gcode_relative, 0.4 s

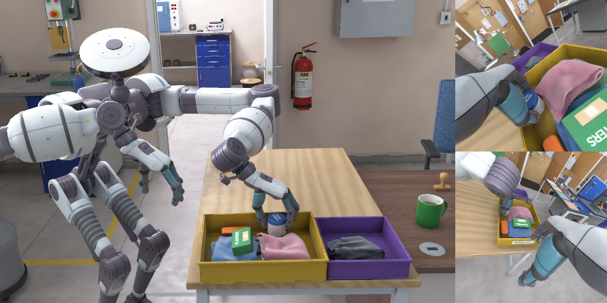R 617 -206 185, -1 10 -99, 99 16 0, 100, tips 21 -2 153, 30 118 155, 6 119 155. L 848 36 58, 11 6 -99, -85 -51 -13, 46, tips 21 -25 153, 30 -92 155, 6 -91 155. Base. Camera 1523 -931 757, -62 69 -37, 75 66 -3

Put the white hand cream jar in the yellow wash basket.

T1 G91 G1 X0.0 Y0.0 Z0.0 A0.0 B0.0 C0.0 S100.7
T2 G91 G1 X0.1 Y0.1 Z-9.9 A0.0 B0.0 C0.0 S30.9
T2 M100 (thumb) 1.6 0.1 0.5
T2 M100 (index) -0.5 1.2 -0.6
